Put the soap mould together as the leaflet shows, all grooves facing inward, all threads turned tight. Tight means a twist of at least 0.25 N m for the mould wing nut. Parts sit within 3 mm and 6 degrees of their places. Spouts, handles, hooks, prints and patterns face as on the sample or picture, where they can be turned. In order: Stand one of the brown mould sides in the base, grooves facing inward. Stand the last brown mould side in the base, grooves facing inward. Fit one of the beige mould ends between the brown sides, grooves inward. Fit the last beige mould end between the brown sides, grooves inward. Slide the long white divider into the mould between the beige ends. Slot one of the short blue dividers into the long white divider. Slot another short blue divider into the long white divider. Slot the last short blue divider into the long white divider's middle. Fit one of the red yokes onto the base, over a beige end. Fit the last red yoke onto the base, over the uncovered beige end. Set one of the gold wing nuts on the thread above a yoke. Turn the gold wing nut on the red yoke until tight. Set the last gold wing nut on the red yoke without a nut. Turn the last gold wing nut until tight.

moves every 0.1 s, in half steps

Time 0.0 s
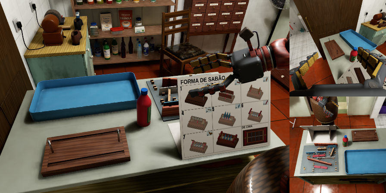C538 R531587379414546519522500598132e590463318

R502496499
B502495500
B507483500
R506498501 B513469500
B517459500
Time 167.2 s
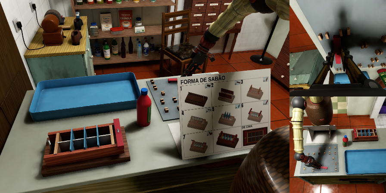C538 R552664506459591498508501400022e592538423

hold
hold
hold
hold
hold
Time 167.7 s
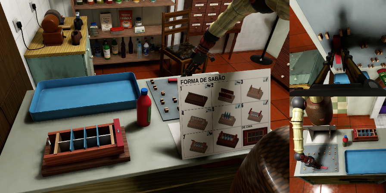C538 R552664506459591498508501400021e592538423

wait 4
R501494497
hold
hold
hold
R500488496
R500478496
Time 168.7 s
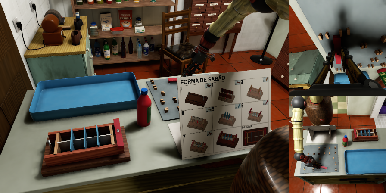C538 R552664506459591498508501400021e592537423

R499466498
R500464496
R499464498
R500470496
R500482496
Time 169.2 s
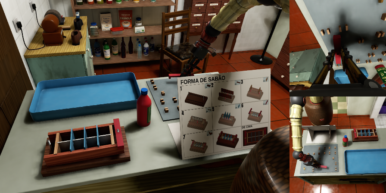C538 R552656506459591498507501400021e592532422

hold
R499496498
R499496498
R497494495
R483488485
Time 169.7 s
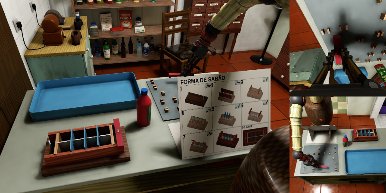C538 R552655506459591498508501400021e592531421

R466480472502502499500
R444470455501506497500
R426462442500510496500
R418456436500514493500
R417456434500518493500
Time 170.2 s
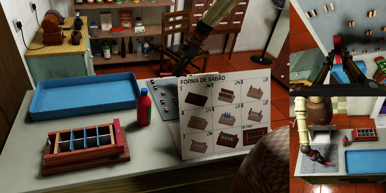C538 R537648494462592502500502400021e583517414

R417458434497522492500
R418458436497524492500
R418460436497524492500
R418458436497524492500
R418458436497524492500
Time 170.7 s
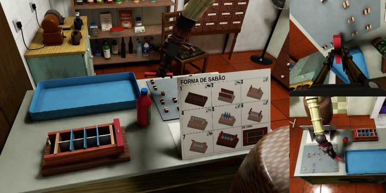C538 R515638477469595508479501402021e569502400

R418456436499524494500
R419458438497524495500
R419458438498524497500
R419460435496524498500
R421464434496524498500
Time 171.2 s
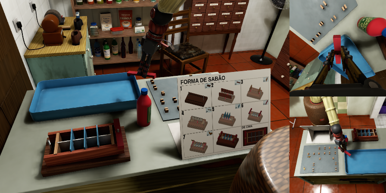C538 R492628460476596512458501409021e556492386

R422468431497526499500
R422474428497526499500
R423478426500524500500
R422482424500524500500
R425488422499524503500
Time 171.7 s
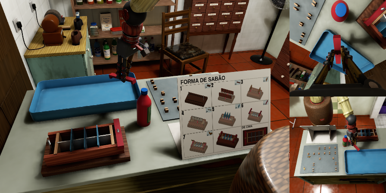C538 R471623440481597516439501421021e545489374

R426492419499524503500
R429500417500524504500
R431504416502526503500
R433508415502526503500
R433508415503524505500
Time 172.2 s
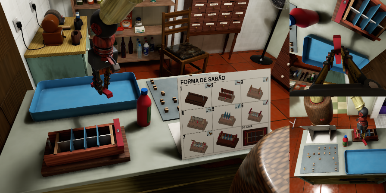C538 R452624418483596521423500437021e534490361

R435510415504524507500
R435510415506524506500
R434510414505524504500
R434512414508526505500
R433512415508526505500
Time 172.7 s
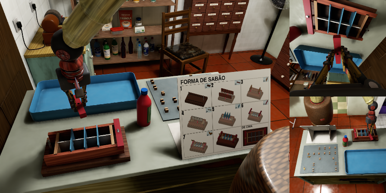C538 R434627395485594529410500455021e522496347

R433514415508524505500
R434516416508522505500
R438522419508520505500
R443532424505514504500
R453538435502510503500
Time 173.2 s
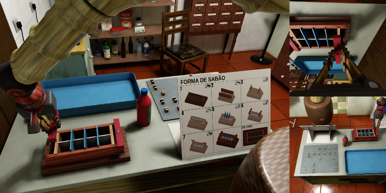C538 R417634373489592538404500473021e510510333

R469540458
R485534479501502502500
R497518492
hold
hold
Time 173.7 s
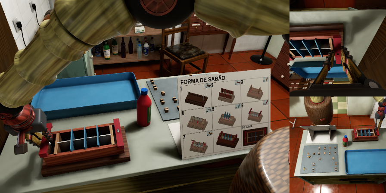C538 R412642367490592539403499476021e505518330

R504496500
hold
hold
R504496500
R507496500
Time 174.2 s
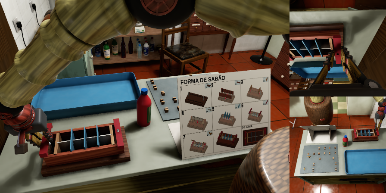C538 R412642367490592538403499476021e505518330

hold
hold
R503496501
hold
R503498501
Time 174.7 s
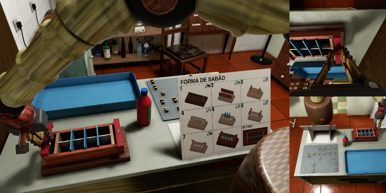C538 R412642367490592538403499476021e506518330

R503504501
R503510501
R504510500
R504506500
hold
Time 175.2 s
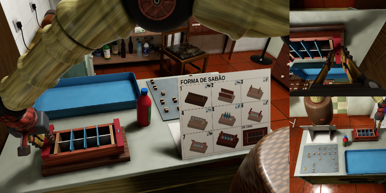C538 R412645368490592538403499476021e505519330

hold
R502496499
hold
R502500499
R504506500
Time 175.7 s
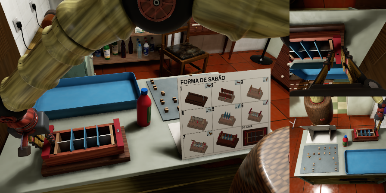C538 R412646368490592538403499476021e505520331

R504512500
R503514501
R502512499
R503506498
hold
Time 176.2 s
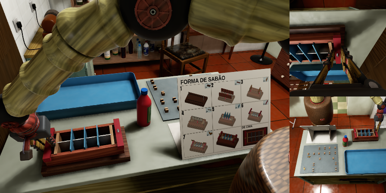C538 R412649368490592539403499476021e504523331

hold
R504498500500500500511
hold
hold
hold
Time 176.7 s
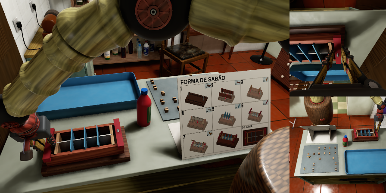C538 R412650368490592539403499476029e504523331

hold
hold
hold
hold
R503494501500502500500
R503492501500502500468
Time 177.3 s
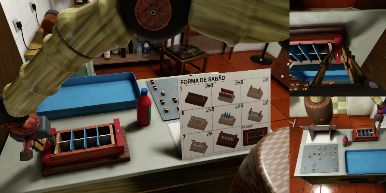C538 R412650368490592539403500477031e504523331

hold
hold
hold
hold
hold
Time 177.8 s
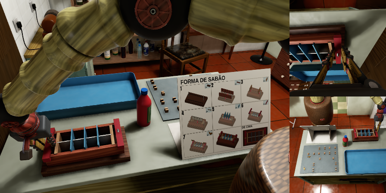C538 R412649368490592539403499477023e504522331

hold
hold
hold
hold
hold
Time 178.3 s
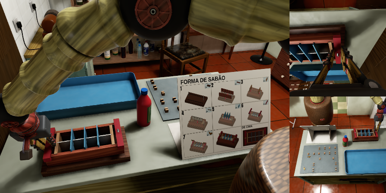C538 R412649368490592539403500477022e504523331

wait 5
R503494498
hold
hold
hold
R503496498500500500511
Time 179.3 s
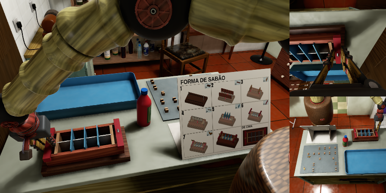C538 R412649368490592539403500477021e504522331

hold
hold
hold
hold
hold
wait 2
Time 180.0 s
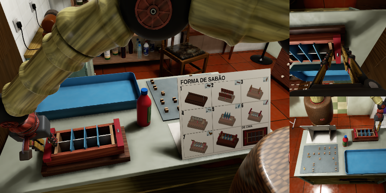C538 R412649367490592539403500477032e504522330

R503478501
R506458501501500502495
R514442510
R531442523500500500500
R547446546497500499500
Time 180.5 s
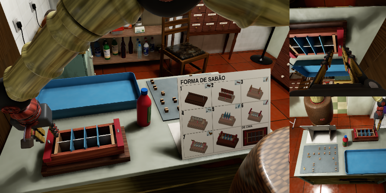C538 R416638371489592539403499476032e508514331

R566456565496498498500
R577470574496498498500
R578482576496498498500
R577488574494496499500
R578492576493496497500
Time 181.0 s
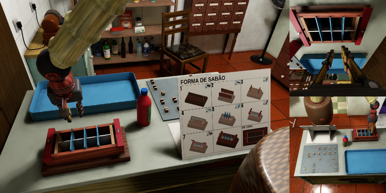C538 R435633391489593534404499473027e519501343

R578492576493496497500
R578494576496496498500
R580496575496496498500
R580494575494496499500
R578492576493496497500
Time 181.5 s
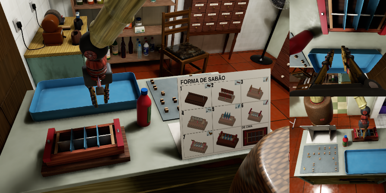C538 R455632412489595529405499469027e530494355

R578494576495496496500
R578496576496496498500
R579496573494496499500
R579494573494496499500
R580496575495496496500
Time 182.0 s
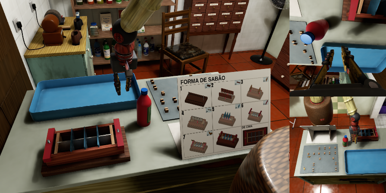C538 R475632433490597524406499466027e540491368

R582498574495496496500
R580500572495496496500
R583502569496496498500
R585504568496496498500
R586506566494496499500
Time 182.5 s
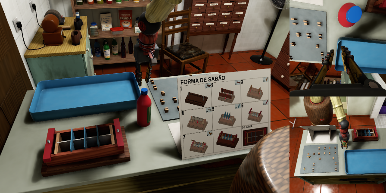C538 R496633452491598519408499462027e550492380

R586508566493496497500
R589512563495496496500
R589512563496496498500
R591514559496496498500
R591514559495496496500
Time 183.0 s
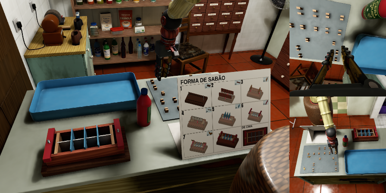C538 R519637470493599514409499458027e561496392

R592518556495496496500
R592518556495496496500
R590518557496496498500
R591516559496496498500
R592518556495496496500
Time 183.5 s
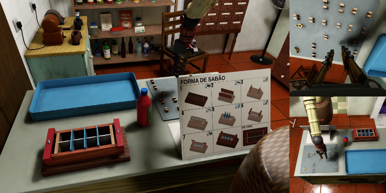C538 R542643486495600508411499455027e573504404

R592518556495496496500
R590518557495496496500
R590516557498496497500
R589518555498496497500
R589518555495496496500
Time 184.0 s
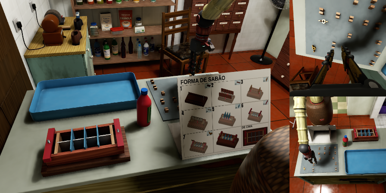C538 R566649502497600503413499451027e584516415

R589522555495496496500
R587524556
R581526551501498497500
R572526544
R550526530
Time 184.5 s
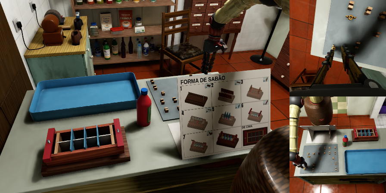C538 R587656516499600501414500449027e596533423

R529524517502500499500
R510512505
R503502501
hold
R500496496500500500500
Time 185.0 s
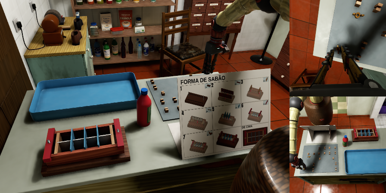C538 R589659518499600501414500449027e598538425

hold
hold
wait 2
R497496495
R494496494
hold
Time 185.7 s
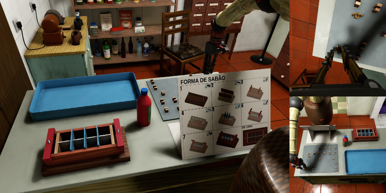C538 R589660517499600501414500449027e597538425

hold
hold
R501512494
R503528493502500499500
R500534493
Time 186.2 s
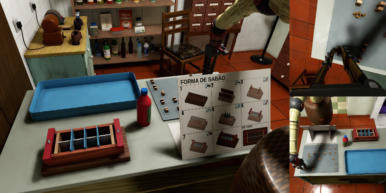C538 R589664517500600501414500449027e597540425

R498526497
R498514497
R501502497
hold
R501496497500500500473
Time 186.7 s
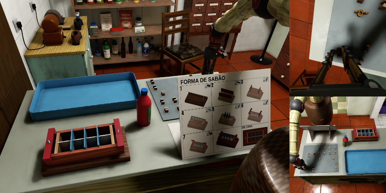C538 R589667517500600501414500449027e597543426

Re499510506
hold
hold
hold
hold
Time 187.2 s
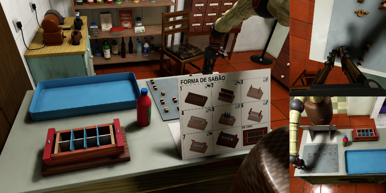C538 R589667517500600501414500449015e597543426

hold
hold
hold
hold
hold
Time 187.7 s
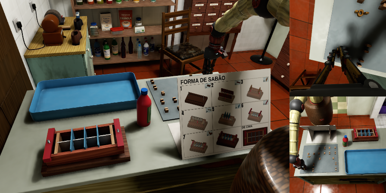C538 R589667517500600501414500449014e597543426

hold
R500482496
R500470496
R499458498
R500460496
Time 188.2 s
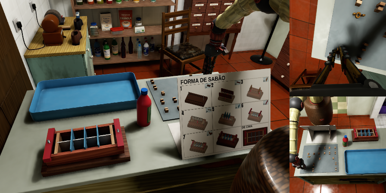C538 R589661517500600501414500449014e597539425

R500472496
hold
R499496498
hold
R497494495
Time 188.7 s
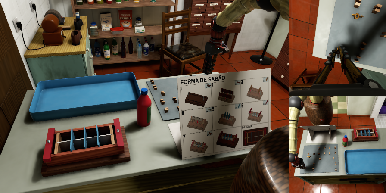C538 R589660517500600501414500449014e597537425

R487486482
R473476468500498500500
R454464449500492500500
R439456432500486500500
R434450424500480500500
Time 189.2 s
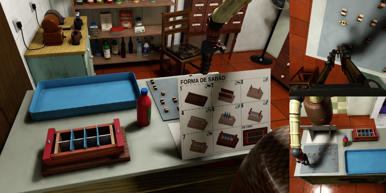C538 R578652505500600502418501443014e592523420

R432450422500474500500
R434450424497470499500
R432452425497468499500
R430452426497466499500
R432452425498466501500
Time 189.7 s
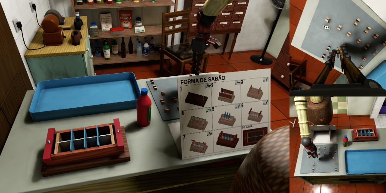C538 R561641485500600502437502423014e583504408

R433448426498468501500
R434450424498468501500
R434450424497468499500
R432452425497466499500
R433452426498466501500
